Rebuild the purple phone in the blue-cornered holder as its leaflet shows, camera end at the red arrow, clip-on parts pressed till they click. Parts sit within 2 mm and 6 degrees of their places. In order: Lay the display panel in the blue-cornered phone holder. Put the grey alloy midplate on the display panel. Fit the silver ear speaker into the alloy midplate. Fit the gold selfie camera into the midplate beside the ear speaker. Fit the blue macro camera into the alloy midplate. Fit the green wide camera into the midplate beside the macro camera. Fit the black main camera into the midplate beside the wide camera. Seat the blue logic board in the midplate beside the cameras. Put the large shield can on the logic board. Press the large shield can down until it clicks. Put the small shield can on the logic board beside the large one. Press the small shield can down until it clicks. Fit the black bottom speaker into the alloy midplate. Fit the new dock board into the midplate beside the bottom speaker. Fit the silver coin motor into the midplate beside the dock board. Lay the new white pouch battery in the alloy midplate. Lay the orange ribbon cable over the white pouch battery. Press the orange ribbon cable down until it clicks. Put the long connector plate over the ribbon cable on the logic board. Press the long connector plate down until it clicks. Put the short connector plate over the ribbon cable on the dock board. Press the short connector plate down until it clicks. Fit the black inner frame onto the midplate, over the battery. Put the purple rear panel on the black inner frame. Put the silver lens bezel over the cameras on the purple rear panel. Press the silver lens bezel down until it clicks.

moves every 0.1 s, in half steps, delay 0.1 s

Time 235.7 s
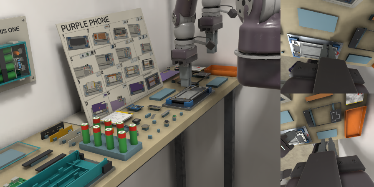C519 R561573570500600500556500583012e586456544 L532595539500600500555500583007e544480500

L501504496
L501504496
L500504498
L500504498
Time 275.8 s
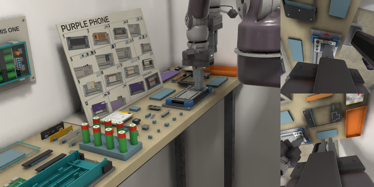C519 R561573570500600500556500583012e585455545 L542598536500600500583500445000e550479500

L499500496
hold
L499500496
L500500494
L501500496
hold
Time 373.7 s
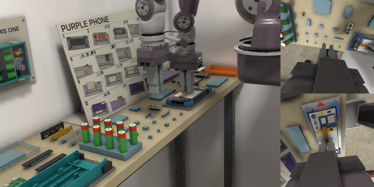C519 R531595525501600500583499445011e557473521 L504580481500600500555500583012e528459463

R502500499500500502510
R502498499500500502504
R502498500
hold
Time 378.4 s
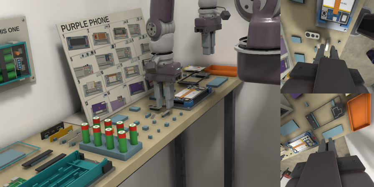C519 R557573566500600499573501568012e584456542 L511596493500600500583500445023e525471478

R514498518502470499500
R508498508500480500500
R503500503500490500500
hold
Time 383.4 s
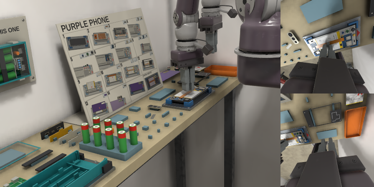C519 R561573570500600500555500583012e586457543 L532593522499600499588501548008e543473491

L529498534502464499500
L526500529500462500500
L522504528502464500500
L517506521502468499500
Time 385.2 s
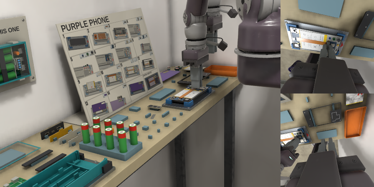C519 R561573570500600500555500583012e586457543 L540595533500600500555500583008e549477497

L499506498
L501506496
L503504497
hold
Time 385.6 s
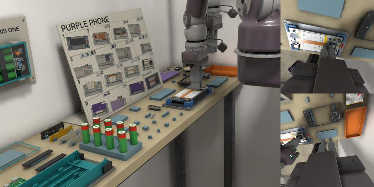C519 R561573570500600500555500583012e586457543 L540597533500600500555500583008e549478497

L500500498500500500504
hold
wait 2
L500496498
L500492498
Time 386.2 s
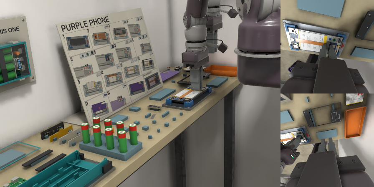C519 R561573570500600500555500583012e586457543 L540597533500600500555500583012e549479497

L499490496
L496494491
L493498486
L493498488
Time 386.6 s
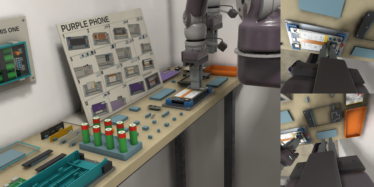C519 R561573570500600500555500583012e586457543 L540596532500600500555500583012e549478497

L496500493
L499504496
L499508496
L501508496
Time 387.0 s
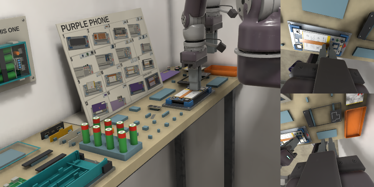C519 R561573570500600500555500583012e586457543 L538596531500600500555500583012e548478496

L501510496
L501512496
L501514496
hold
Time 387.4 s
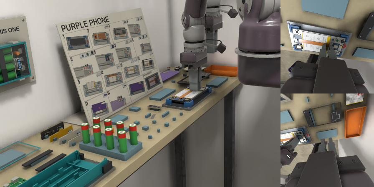C519 R561573570500600500555500583012e586457544 L538597531500600501555499583012e548478497

hold
hold
L499504496
L499494496
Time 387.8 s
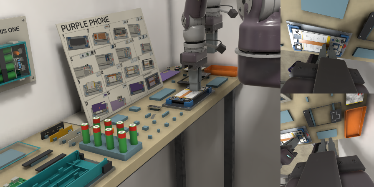C519 R561573570500600500555500583012e586457544 L538597531500600501555499583012e548478497

L501488496
L501484496
L500482494
L496482491500496500500
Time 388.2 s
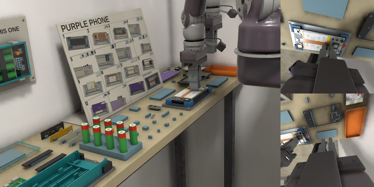C519 R560573570500600500555500583012e587457543 L538595531500600500555500583012e548477496

L481488479500490500500
L462494464502486499488
L444498445502484499500
L429500431502482500500
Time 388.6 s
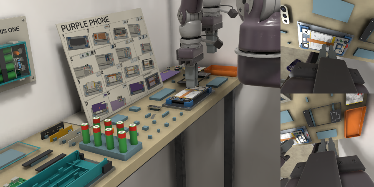C519 R561573570500600500555500583012e586457543 L534592527500600501550499587006e545474492

L424502425502482500500
L426506424500482500500
L429514429500482500500
L435520436500482500500
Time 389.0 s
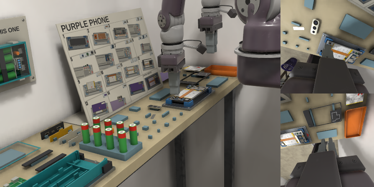C519 R561573570500600500555500583012e587457543 L518593511501600503538497593000e533472484

L451522449500484502500
L464518462501486502500
L481510479501490502500
L492504490
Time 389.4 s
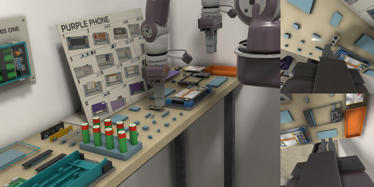C519 R560573570500600500555500583012e587457543 L507597501501600504527496596000e524475478

L497502495
hold
hold
hold
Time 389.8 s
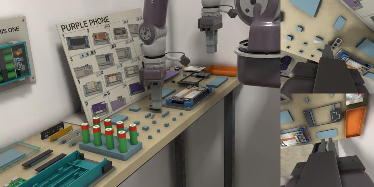C519 R561573570500600500555500583012e587457543 L505599499500600504524496597000e523475478

hold
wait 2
L502506499
L502514499
L500514498
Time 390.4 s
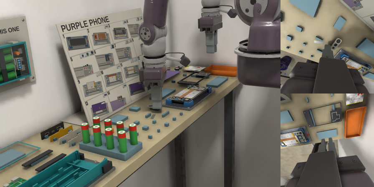C519 R561573570500600500555500583012e587457543 L505599499500600504524496597000e523476478

L500514498
L502508499
L502502500
L502502500
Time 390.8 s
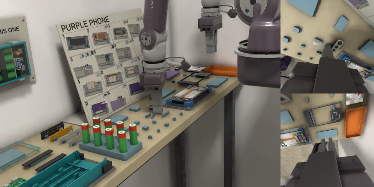C519 R560573570500600500555500583012e587457543 L505602499500600504524496597000e522478479

hold
L500502498
L500502498
L501502496
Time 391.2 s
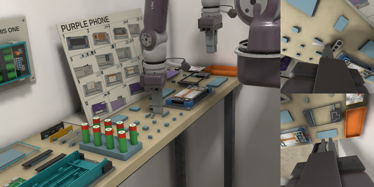C519 R561573570500600500555500583012e587457543 L505603499500600504524496597000e522479480

L500502494
L499502489
L499502487
L497502487
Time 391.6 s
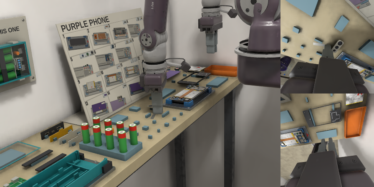C519 R561573570500600500555500583012e587457543 L505603498500600504524496597000e521479479

L497502487500498500500
L499502489
L499502489
L499502487
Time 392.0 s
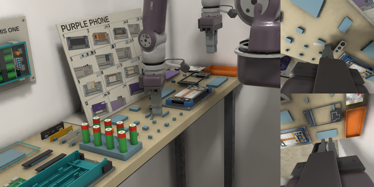C519 R561573570500600500555500583012e586457543 L504603496501600504523496597000e521479478

L499502487
L499502489
L500502490
L500502490
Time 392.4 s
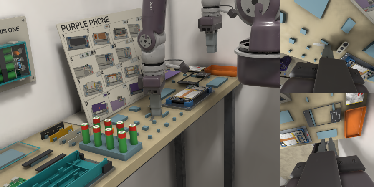C519 R561573570500600500555500583012e586457543 L504603494501600504523496597000e520478477

L500502492
L500502494
hold
hold
